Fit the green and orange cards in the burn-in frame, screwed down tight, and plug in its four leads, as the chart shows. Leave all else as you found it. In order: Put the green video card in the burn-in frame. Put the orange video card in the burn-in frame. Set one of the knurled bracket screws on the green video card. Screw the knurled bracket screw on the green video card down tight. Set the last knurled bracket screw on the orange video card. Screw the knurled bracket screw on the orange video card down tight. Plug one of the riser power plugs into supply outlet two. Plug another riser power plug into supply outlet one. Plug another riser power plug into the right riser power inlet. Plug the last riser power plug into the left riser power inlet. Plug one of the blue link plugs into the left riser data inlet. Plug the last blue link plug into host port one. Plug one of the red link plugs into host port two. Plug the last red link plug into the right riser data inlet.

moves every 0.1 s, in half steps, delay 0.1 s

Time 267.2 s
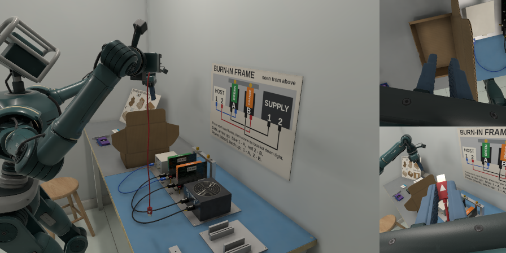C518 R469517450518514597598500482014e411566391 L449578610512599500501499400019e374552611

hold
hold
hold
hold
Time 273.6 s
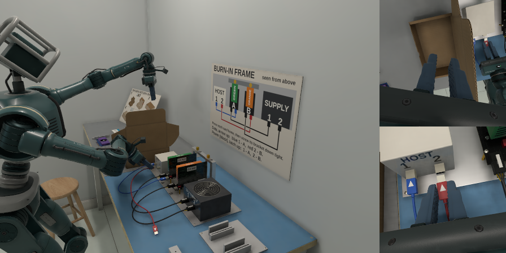C518 R451655558562572531544500410014e430603468 L449578611512599500501499400019e374552611

R502504502
hold
hold
hold
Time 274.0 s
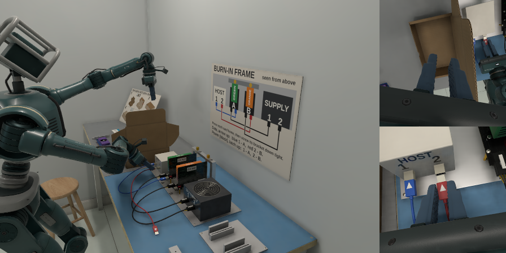C518 R452655558562572531545500411014e430603468 L449578610512599500501499400019e374552611

R500502500502502500500
R500502500504502500500e504492502
R500502502e507484505
R504500502e505484506
R506500503e503490506
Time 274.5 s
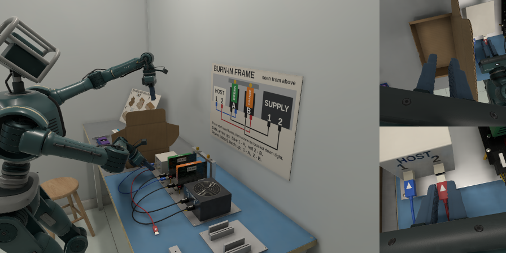C518 R452656559562571532544501410014e431601469 L449578611512599500501499400019e374552611

R511500505
R513500507
R515500506
R513500507
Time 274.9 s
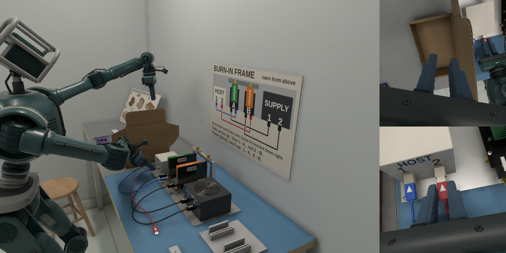C518 R453656559562572531544501410014e431600470 L449578610512599500501499400019e374552611

hold
hold
R513500507
R517500508
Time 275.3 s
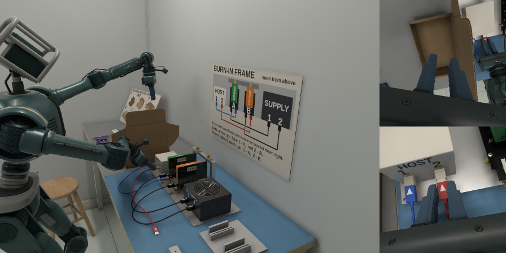C518 R454656559562572531544501410014e431600470 L449578610512599500501500400019e374552611

R519500510
R521500510
hold
hold
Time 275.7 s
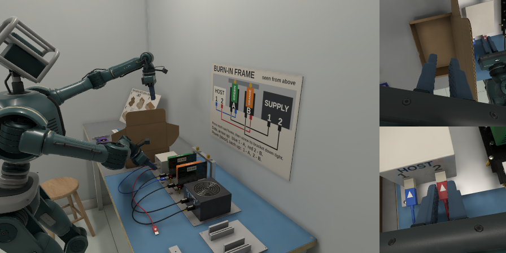C518 R455656560561573531544501410014e431600470 L449578610512599500501500400019e374552611

R504500502
R498500498
R496500496
hold
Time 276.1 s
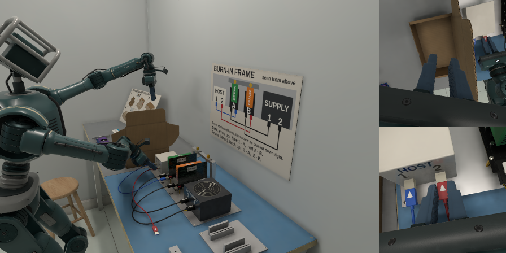C518 R455656560562571532544502410014e431600470 L449578611512599500501499400019e374552611

hold
R496498498500500500510
R496498498500500500504
R494496497
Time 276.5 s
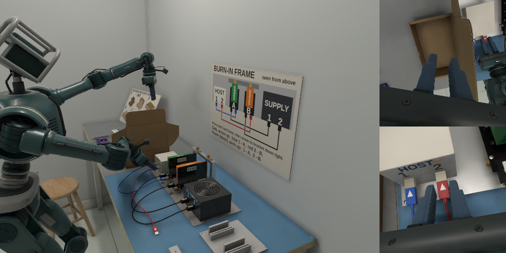C518 R454655560562571532544502410018e431600470 L449578610512599500501499400019e374552611

R489488493
R478472484500502500500
R465456470500506502500
R471460453498514502500
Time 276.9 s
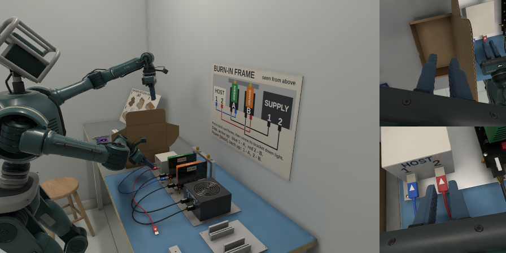C518 R449650556563571531543502410018e432598467 L449578610512599500501499400019e374552611

R495478434498526504500
R514494422499534506517e506500463
R519502419499536506500e506498461
R519504419499536506500e504500463
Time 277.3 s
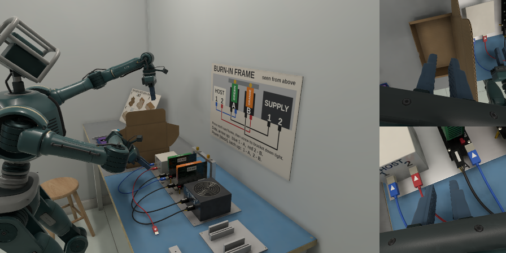C518 R450647540565574516521503402030e434598459 L449578610512599500501499400019e374552611

R517504420499536506500e508488465
R517504420499536506500e508482465
R520502421499536506500e506484463
R518502422499536506500e506478467
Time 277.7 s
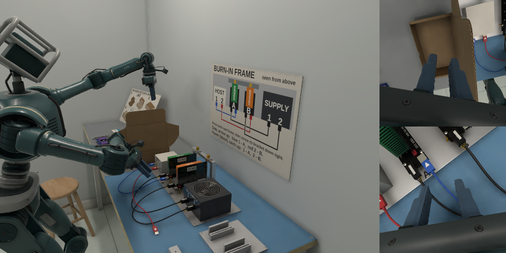C518 R454648523563577499494503400035e435595451 L449578610512599500501499400019e374552611

R516502422499536506500e506478463
R518502422499536506500
R516502422501534506500
R516502422501534506500
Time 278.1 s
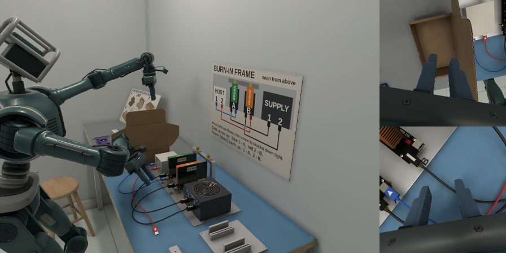C518 R458648506557580482468502405035e435593442 L449578611512599500501499400019e374552611

R516502424501536506500
R516502424503536506500
R514502424503536506500
R514502422503536506500
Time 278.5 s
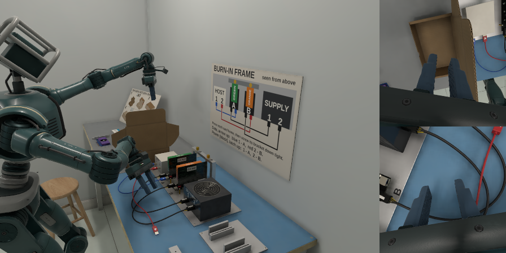C518 R461648489547583470444502417035e433593431 L449578611512599500501499400019e374552611

R514502424504536504500
R514502426504534504500e487488453
R514502426503534506500
R516502424503536506500
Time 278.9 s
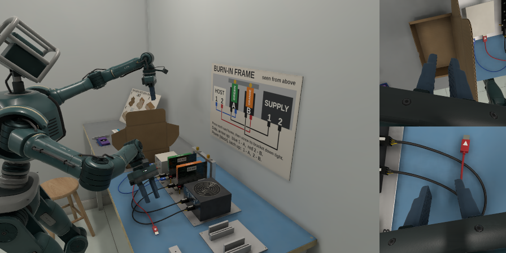C518 R464649472534586462424502435035e430591420 L449578610512599500501499400019e374552611

R514502426504536504500
R512508428504534504500
R512518428502534504500
R510526445502526504500
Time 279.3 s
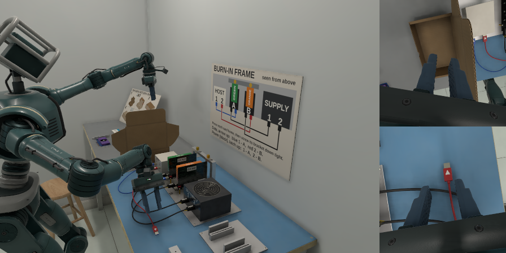C518 R467651456521588457409501458035e426591412 L449578610512599500501499400019e374552611

R505530471502514502500
R501524492
R500512500
hold
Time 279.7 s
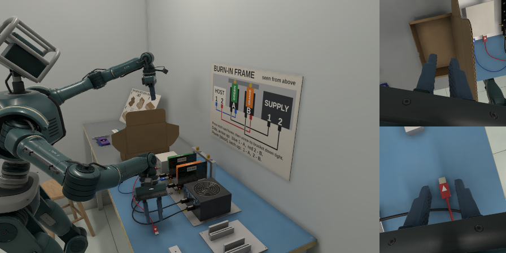C518 R467656452517588457407500464035e425592410 L449578611512599500501499400019e374552611

hold
hold
R500522502500494500491
R500542504500488500500
R500542502
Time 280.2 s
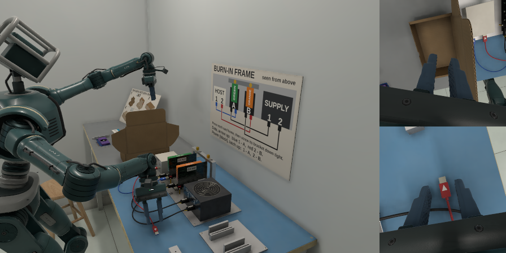C518 R467659452518588457408500461030e424594411 L449578611512599500501499400019e374552611

R502526500
R500514500
hold
hold
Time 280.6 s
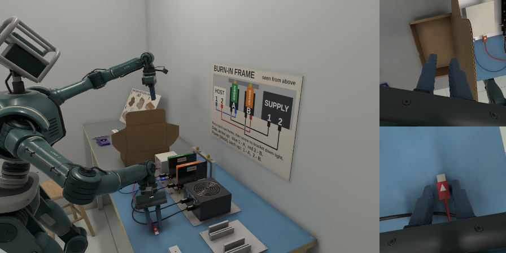C518 R468664453520588457409500459026e424595412 L449578610512599500501499400019e374552611

R500498500500500500473
hold
hold
hold
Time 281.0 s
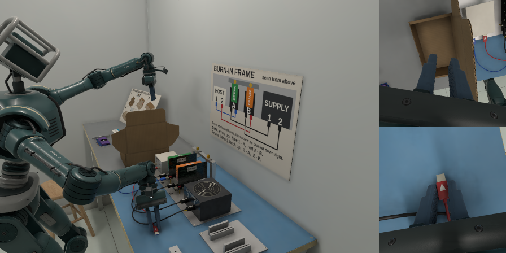C518 R467664453520588457409500459015e424595412 L449578610512599500501499400019e374552611

hold
hold
R500482502
R498460504
R499438508500498500500
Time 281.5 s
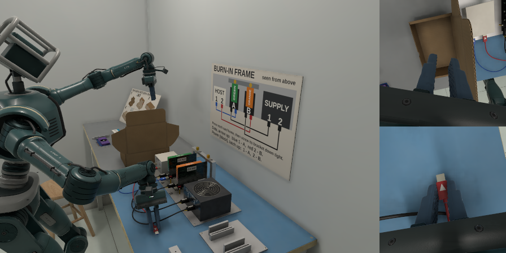C518 R467661453520588457409500459015e424594411 L449578610512599500501499400019e374552611

R497426512498494500500
R498440522498482498500e508474503
R502464534498472498500
R502486538498466498500
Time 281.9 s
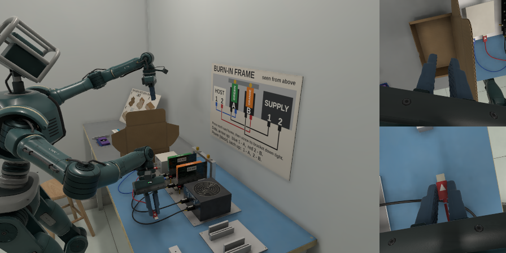C518 R467648457525588459413501450015e426589411 L449578610512599500501499400019e374552611

R502498538496464496500
R504502538498464496500
R504502540498464496500
R502502540498462496500
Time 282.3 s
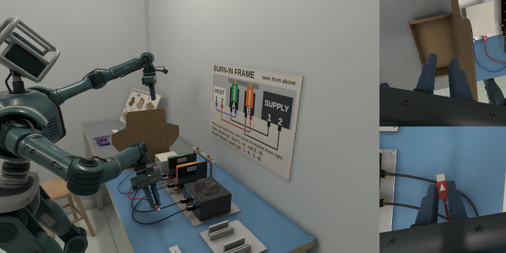C518 R468647465537586465430501429015e427589414 L449578610512599500501499400019e374552611

R502502540498462496500
R502502538498464496500
R502502540498464496500
R502502540500464496500
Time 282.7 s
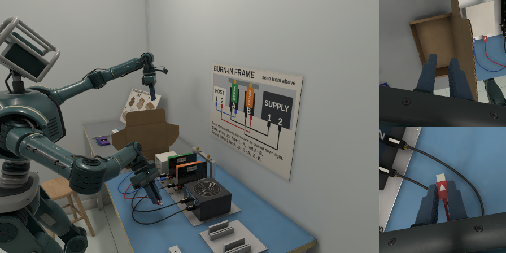C518 R468648474548584475452501412015e428589415 L449578610512599500501499400019e374552611

R500502540500464496500
R500502540500464496500e505492506
R500502540500464496500
R500502540500464496500
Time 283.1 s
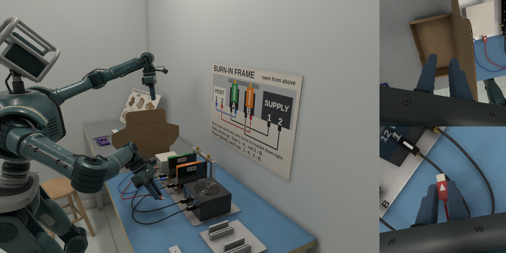C518 R469648483556582488478501402015e429588416 L449578610512599500501499400019e374552611

R500502540500464496500
R498502540502464496500
R499500542502464496500
R498502540500464496500
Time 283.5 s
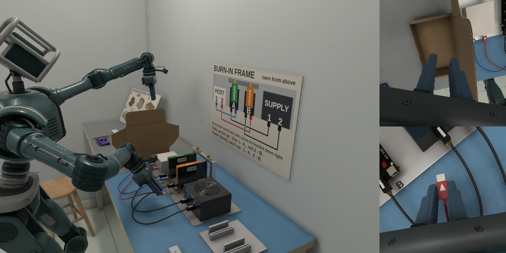C518 R468648492560580504505501400015e429589416 L449578611512599500501499400019e374552611

R501502542500464496500
R501504542502464496500
R501508542502464496500
R510522539502472496500
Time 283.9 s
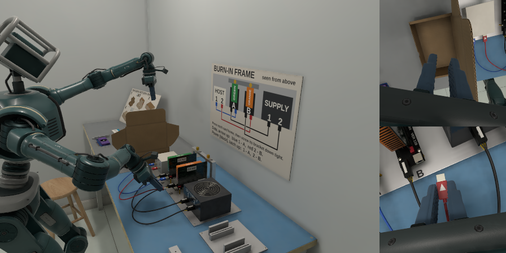C518 R469649501559578520532500405015e429589417 L449578610512599500501499400019e374552611

R522534536502480498500e509506523
R523534524500488500500
R517522512
R508514503
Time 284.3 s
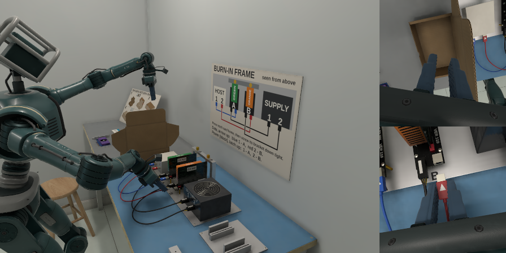C518 R473655507557577528544500410015e431591421 L449578611512599500501499400019e374552611

hold
hold
hold
R508500503502500498500
R515500506504500496500
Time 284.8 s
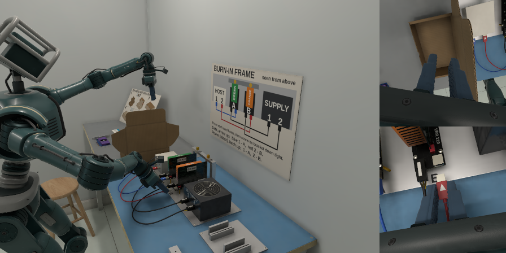C518 R474656508557577528544500410015e431591422 L449578610512599500501499400019e374552611

R515500506
R511498505
R511498505
R511500507
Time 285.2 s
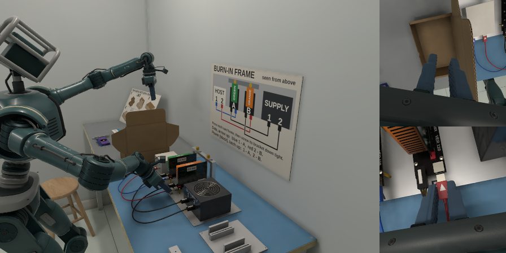C518 R477656509558576529544501410015e431591423 L449578610512599500501499400019e374552611

R513500507
R515498506
hold
hold
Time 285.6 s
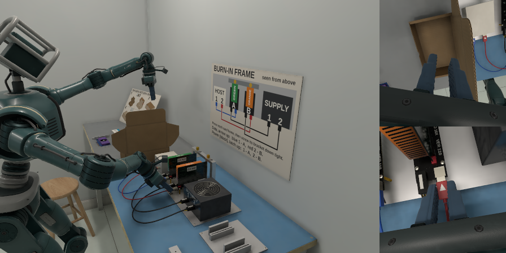C518 R478656510558576529544501410015e431591424 L449578610512599500501499400019e374552611

hold
R513498507
R517498508
R521498510
R521498510
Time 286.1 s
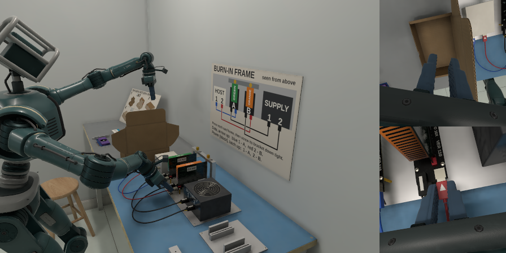C518 R478656510557577529544501410015e432591425 L449578610512599500501500400019e374552611

hold
hold
R504498502
R496498498
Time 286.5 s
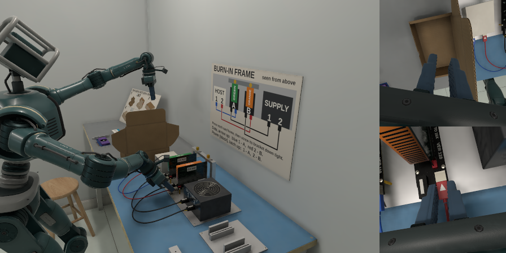C518 R479656510557577529544501410015e432591425 L449578610512599500501499400019e374552611

R496498496
hold
R496498498
hold
R496498498500500500510
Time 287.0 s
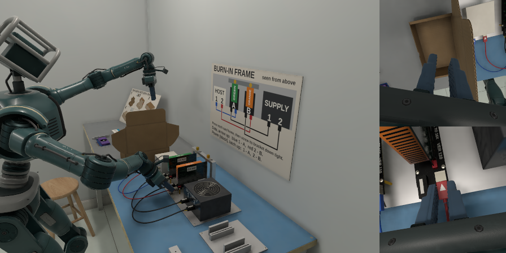C518 R479656510558576529544501410015e431592424 L449578611512599500501499400019e374552611

R496498496500500500504
R494496497
R490492497
R487482493
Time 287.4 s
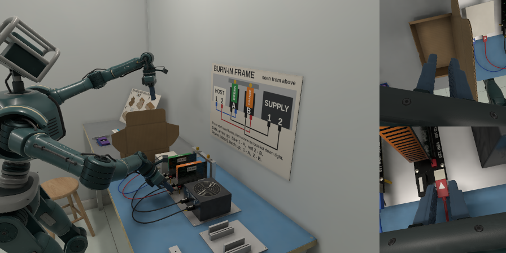C518 R478656510558576530544501410019e431592423 L449578610512599500501499400019e374552611

R476464486
R465448476e492472465
R470436461e487462453
R482430450500500500540e480458446
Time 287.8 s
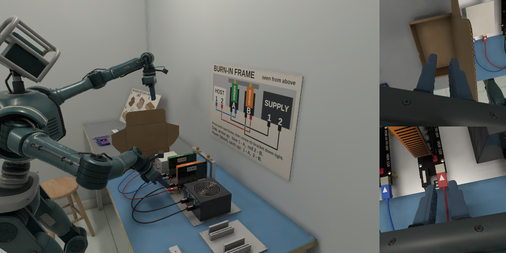C518 R472647506558576530544501410019e429586416 L449578611512599500501499400019e374552611

R490428443500500502540
R494428440500500502539
R495428440
R497428440
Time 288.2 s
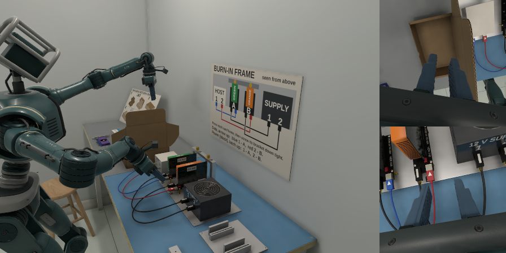C518 R470631493558576530545501410044e422578402 L449578610512599500501499400019e374552611

R497428440
R496430442
R497444454
R499460468
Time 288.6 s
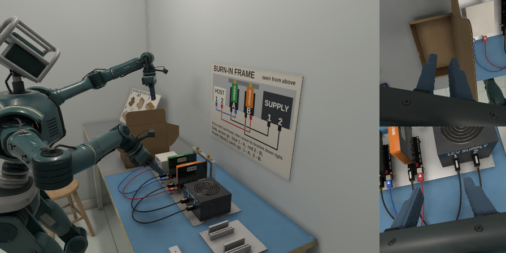C518 R469615481558576530545501410060e412573392 L449578610512599500501499400019e374552611

R500480484
R501494494
hold
hold
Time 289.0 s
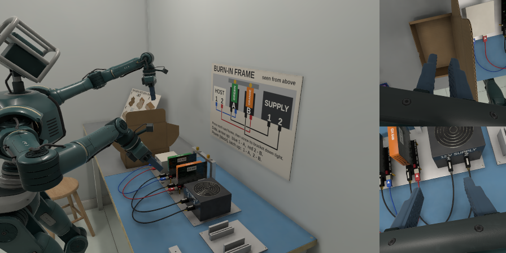C518 R469612477558576530545501411060e410572391 L449578610512599500501499400019e374552611

hold
hold
hold
hold
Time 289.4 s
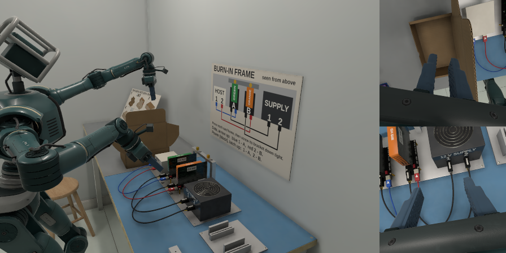C518 R469612477558576530545501410060e410572391 L449578610512599500501499400019e374552611

hold
hold
hold
hold
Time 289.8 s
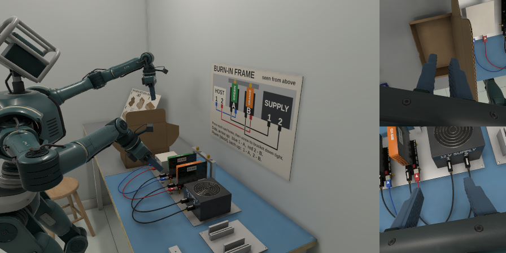C518 R469612477558576530545501410060e410572391 L449578610512599500501499400019e374552611

done
